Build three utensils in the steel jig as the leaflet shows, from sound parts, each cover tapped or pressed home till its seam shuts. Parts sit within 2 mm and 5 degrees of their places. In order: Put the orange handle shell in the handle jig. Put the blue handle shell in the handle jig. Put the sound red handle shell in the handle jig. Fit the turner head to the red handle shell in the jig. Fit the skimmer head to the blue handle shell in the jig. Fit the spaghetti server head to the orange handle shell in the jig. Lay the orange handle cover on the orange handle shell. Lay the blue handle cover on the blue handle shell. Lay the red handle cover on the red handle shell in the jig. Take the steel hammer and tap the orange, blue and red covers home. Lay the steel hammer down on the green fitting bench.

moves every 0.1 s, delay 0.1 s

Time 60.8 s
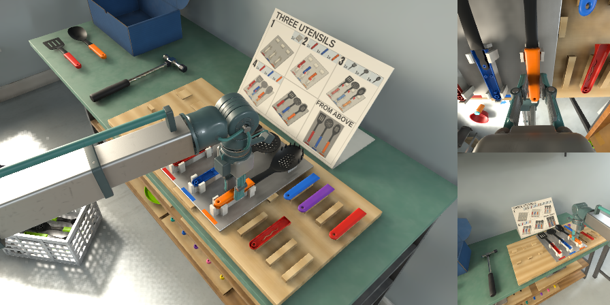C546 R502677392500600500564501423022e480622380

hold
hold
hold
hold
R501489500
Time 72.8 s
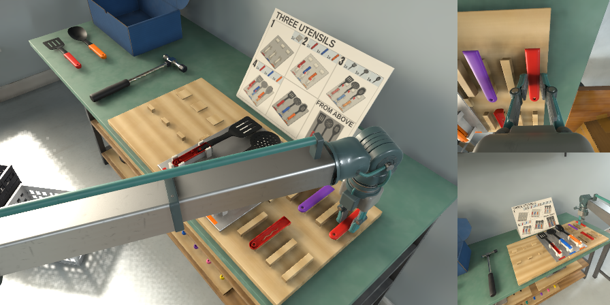C546 R568683373500600500564500423023e544627366

hold
hold
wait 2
R500487500
R498474501
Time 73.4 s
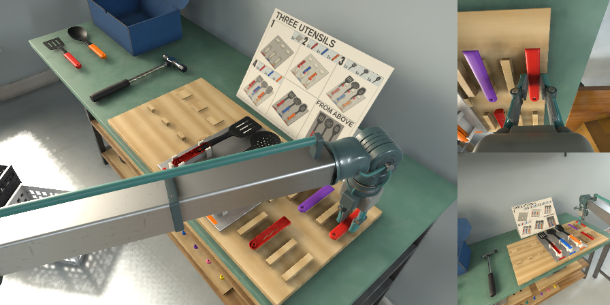C546 R568683373500600500564500423022e544627366

R490459506
R478455512
R461465522
R447479528
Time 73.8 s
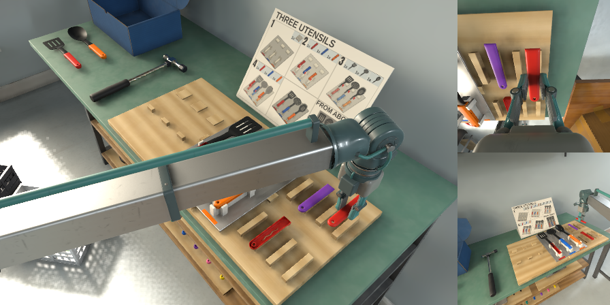C546 R564671375500600500564500423022e541617367

R438492534
R435498535
R435500536
R435500535
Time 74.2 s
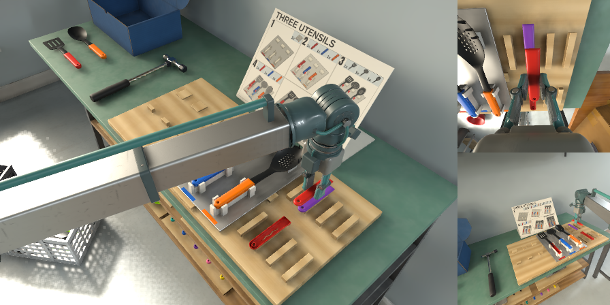C546 R544667386500600500564500423022e524613376

R435500536
R435500535
R435500535
R435500535
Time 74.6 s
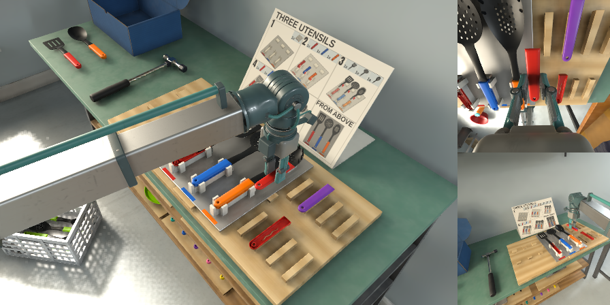C546 R523667398500600500564500423022e503613386

R435500536
R435500536
R435500536
R435500535
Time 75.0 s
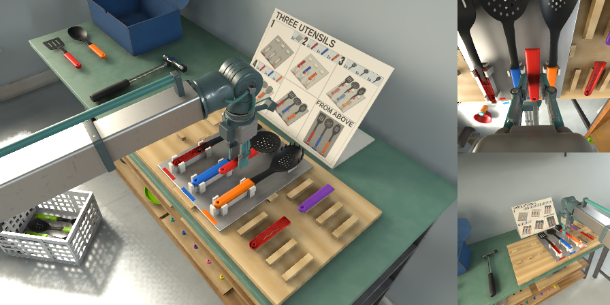C546 R502667410500600500564500423022e483613396

R437501534
R441504532
R451509527
R462514520
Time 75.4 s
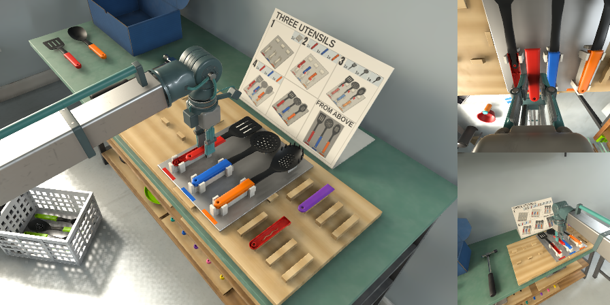C546 R482668421500600500564500423022e464614405

R477515512
R488514507
R496510503
R499507501
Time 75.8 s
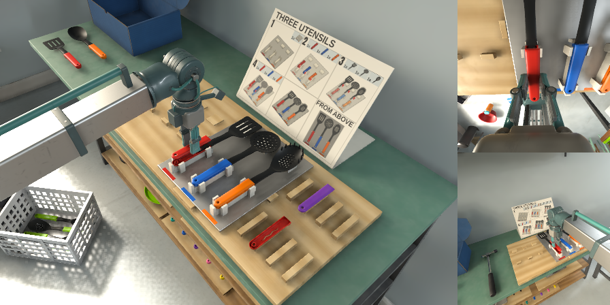C546 R474673425500600500564500423022e455618410

hold
hold
hold
R500503500
R500506500
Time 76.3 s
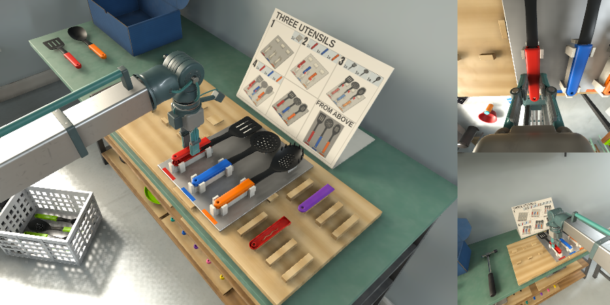C546 R474674426500600500564500423022e455619410

R500508500
R500507500
R500505500
R500504500
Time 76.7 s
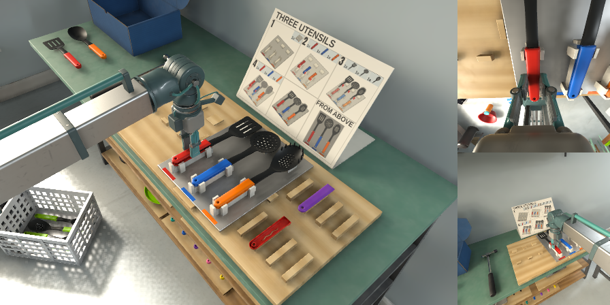C546 R474676426500600500564500423022e455621410

hold
hold
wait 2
R500500500500500500513
hold
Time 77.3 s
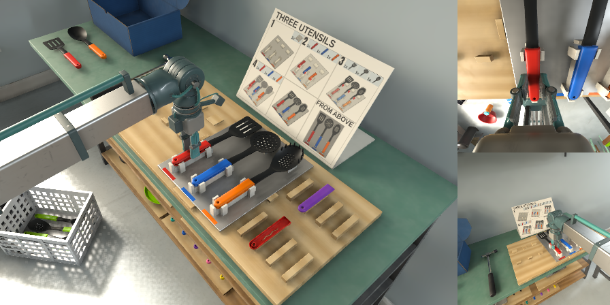C546 R474677426500600500564500423022e455622410

hold
hold
hold
hold
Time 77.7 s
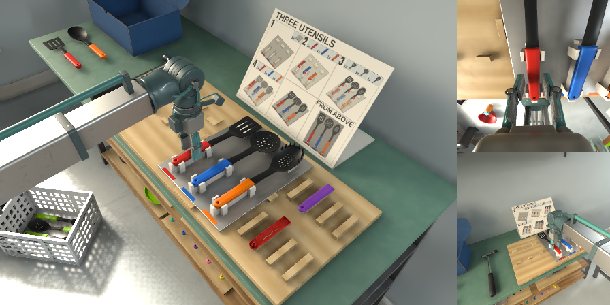C546 R474677426500600500564500423035e455622410

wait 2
R499488502
R496476507
R488471524500499500500
R480475541
R473485557
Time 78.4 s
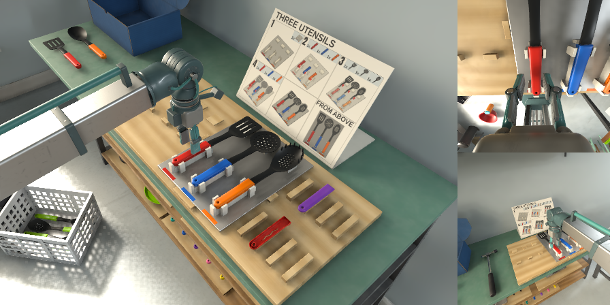C546 R473671428500600500564500423035e454617412

R470492564500499500500
R468497567500498500500
R467500568
R467501568
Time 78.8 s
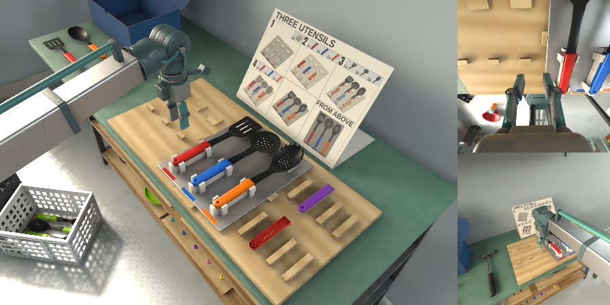C546 R464667447500600500565500424035e447613429

R467500568500499500500
R467500568500498500500
R467500568
R468500568
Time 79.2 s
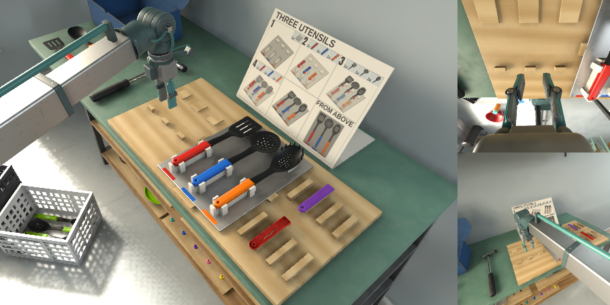C546 R454667470500600499566499425035e439613450

R468500568501499500500
R468500568501498500500
R467500568
R467500568
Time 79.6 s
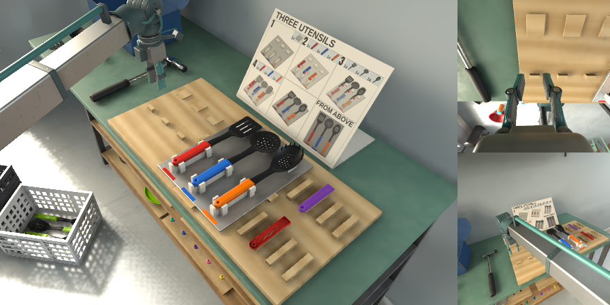C546 R444667492500600499567499426035e430613471

R467500568500499501500
R468502568500498501500
R468505567
R470512563501498500500
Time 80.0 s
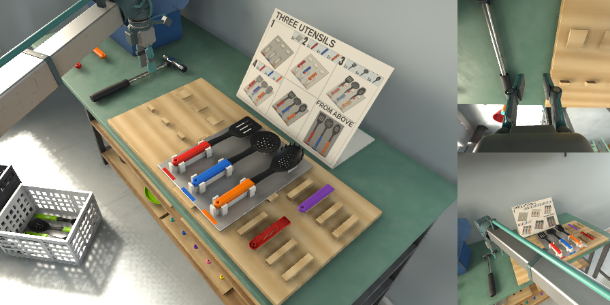C546 R433667514500600499569500427035e422613492

R472520557
R479527543
R486529529
R493525515
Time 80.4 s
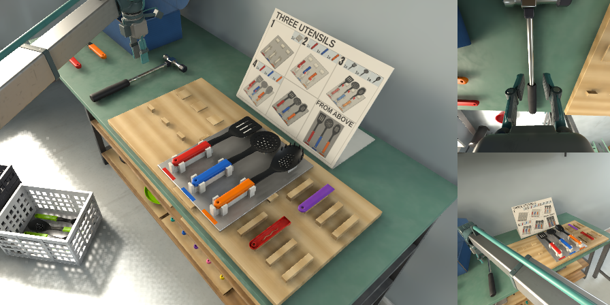C546 R424673534500600500570500428035e415618511

R496520507
R499512502
R500507500
hold
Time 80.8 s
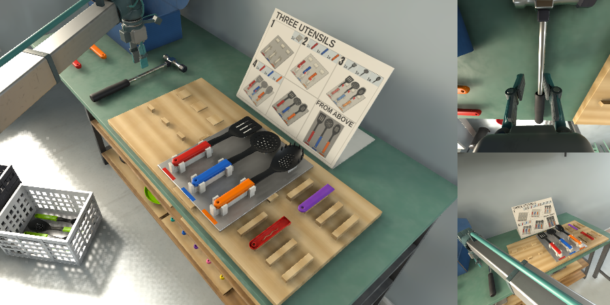C546 R422680538500600500570500428035e413624514

hold
hold
hold
R506500498500501500500
R511500496500502500500
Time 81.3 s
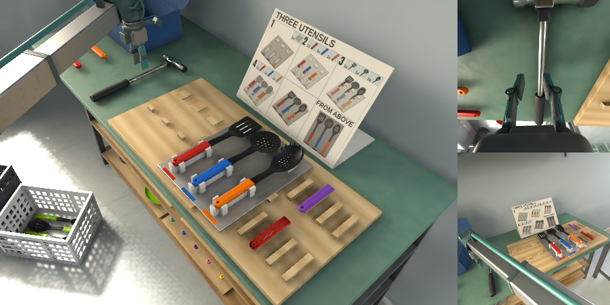C546 R422681537500600500570500428035e413625514

R513500495
R510500496500502500500
R506500498
hold
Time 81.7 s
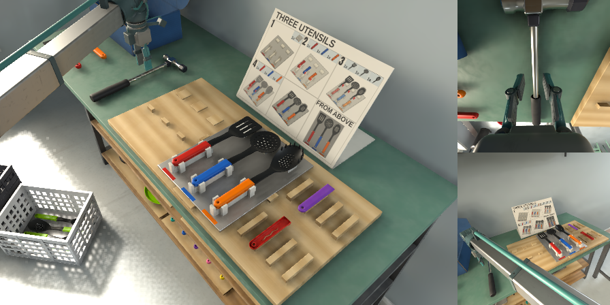C546 R426681536500600500568500427035e416625513

hold
hold
hold
R500510500
R500520501
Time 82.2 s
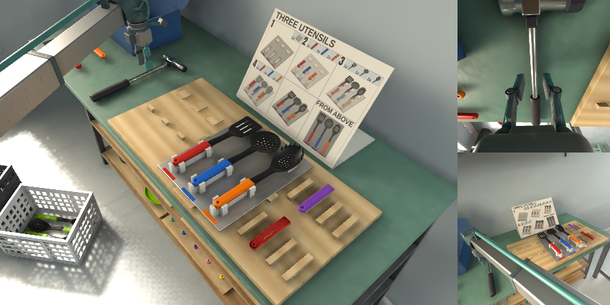C546 R427681536500600500568500427035e417625513

R500526501
R500523501
R500516500
R500510500
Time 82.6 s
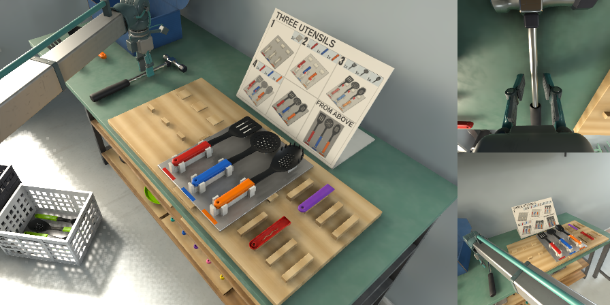C546 R427688536500600500568500427035e417631513

R500506500
hold
hold
R500500500500500500465
hold
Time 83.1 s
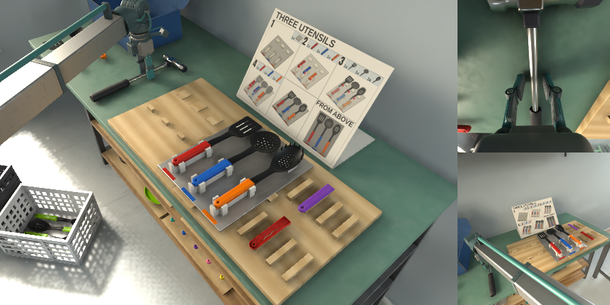C546 R427690536500600500568500427035e417633513

hold
hold
hold
hold
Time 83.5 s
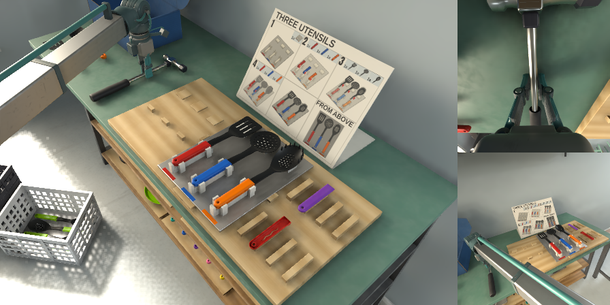C546 R427690536500600500568500427013e417633513

hold
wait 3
R500491500
R500480500
R500462500
